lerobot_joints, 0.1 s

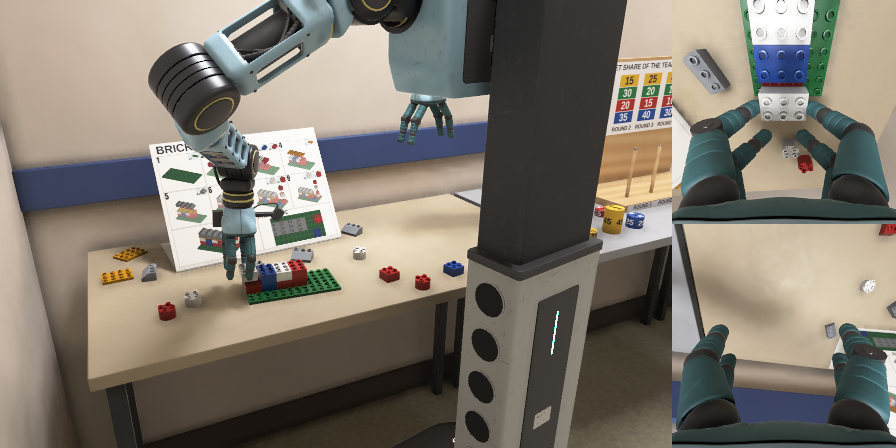R joints 42 54 -56 127 -115 100 153, 367 -186 257, 0 0 -100, 0 100 0, 112, tips 19 -66 131, 19 66 131, -19 66 131, -19 -66 131. L joints 0 67 -43 108 45 -64 24, 316 357 59, 2 8 -100, -96 27 0, 43, tips 18 29 131, 19 -30 131, -19 -22 130, -19 22 130. Torso joints 813. Base. Camera -605 715 510, 79 -51 -35, -55 -84 -2
{"right_j1.pos": 42.0, "right_j2.pos": 53.6, "right_j3.pos": -55.6, "right_j4.pos": 126.9, "right_j5.pos": -115.4, "right_j6.pos": 99.7, "right_j7.pos": 152.7, "right_grip.pos": 100, "right_thumb_x.pos": 18.6, "right_thumb_y.pos": -65.8, "right_thumb_z.pos": 131.2, "right_index_x.pos": 18.6, "right_index_y.pos": 65.7, "right_index_z.pos": 131.2, "right_middle_x.pos": -18.6, "right_middle_y.pos": 65.7, "right_middle_z.pos": 131.2, "right_ring_x.pos": -18.6, "right_ring_y.pos": -65.7, "right_ring_z.pos": 131.2, "left_j1.pos": 0.2, "left_j2.pos": 67.2, "left_j3.pos": -42.6, "left_j4.pos": 108.5, "left_j5.pos": 45.4, "left_j6.pos": -64.2, "left_j7.pos": 24.1, "left_grip.pos": 39, "left_thumb_x.pos": 18.3, "left_thumb_y.pos": 29.2, "left_thumb_z.pos": 130.9, "left_index_x.pos": 18.6, "left_index_y.pos": -30.4, "left_index_z.pos": 131.2, "left_middle_x.pos": -18.6, "left_middle_y.pos": -21.9, "left_middle_z.pos": 130.0, "left_ring_x.pos": -18.6, "left_ring_y.pos": 22.3, "left_ring_z.pos": 130.2, "t1.pos": 813.0, "forward.pos": 0.0, "left.pos": 0.0, "turn_left.pos": 0.0}

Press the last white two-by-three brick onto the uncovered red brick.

{"right_j1.pos": 42.0, "right_j2.pos": 53.6, "right_j3.pos": -55.6, "right_j4.pos": 126.9, "right_j5.pos": -115.3, "right_j6.pos": 99.7, "right_j7.pos": 152.7, "right_grip.pos": 100, "right_thumb_x.pos": 18.6, "right_thumb_y.pos": -65.8, "right_thumb_z.pos": 131.2, "right_index_x.pos": 18.6, "right_index_y.pos": 65.7, "right_index_z.pos": 131.2, "right_middle_x.pos": -18.6, "right_middle_y.pos": 65.7, "right_middle_z.pos": 131.2, "right_ring_x.pos": -18.6, "right_ring_y.pos": -65.7, "right_ring_z.pos": 131.2, "left_j1.pos": 0.3, "left_j2.pos": 66.5, "left_j3.pos": -42.7, "left_j4.pos": 108.5, "left_j5.pos": 44.9, "left_j6.pos": -64.7, "left_j7.pos": 24.7, "left_grip.pos": 25, "left_thumb_x.pos": 18.3, "left_thumb_y.pos": 18.7, "left_thumb_z.pos": 128.9, "left_index_x.pos": 18.6, "left_index_y.pos": -12.9, "left_index_z.pos": 127.2, "left_middle_x.pos": -18.6, "left_middle_y.pos": -13.4, "left_middle_z.pos": 127.0, "left_ring_x.pos": -18.6, "left_ring_y.pos": 12.8, "left_ring_z.pos": 127.2, "t1.pos": 813.0, "forward.pos": 0.0, "left.pos": 0.2, "turn_left.pos": 0.0}
